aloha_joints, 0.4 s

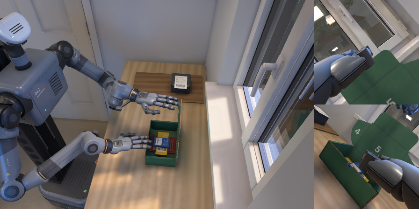R joints 9 41 -34 127 16 -53 28, 538 -91 907, 31 17 -94, 82 46 35, 40, tips 61 91 68, 33 143 96, 6 153 102, -22 144 98. L joints 33 23 -39 111 -18 -66 54, 651 38 1063, 64 -5 -76, -76 6 -65, 40, tips 62 -91 68, 33 -142 96, 6 -153 101, -22 -144 97. Torso joints 639. Base. Camera 800 -643 1896, -16 65 -74, 97 24 0
[0.571, 0.398, -0.674, 1.934, -0.317, -1.152, 0.945, 0.42, 0.062, -0.091, 0.068, 0.033, -0.142, 0.096, 0.006, -0.153, 0.101, -0.022, -0.144, 0.097, 0.154, 0.711, -0.588, 2.223, 0.274, -0.917, 0.484, 0.42, 0.061, 0.091, 0.068, 0.033, 0.143, 0.096, 0.006, 0.153, 0.102, -0.022, 0.144, 0.098, 0.639, 0.000, 0.000, 0.000]

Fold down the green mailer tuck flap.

[0.616, 0.390, -0.649, 1.828, -0.290, -1.081, 0.947, 0.43, 0.061, -0.091, 0.067, 0.033, -0.142, 0.096, 0.006, -0.153, 0.102, -0.022, -0.144, 0.098, 0.102, 0.609, -0.675, 2.132, 0.103, -0.827, 0.500, 0.42, 0.059, 0.091, 0.068, 0.034, 0.143, 0.096, 0.006, 0.152, 0.102, -0.022, 0.144, 0.097, 0.639, 0.000, 0.000, 0.000]
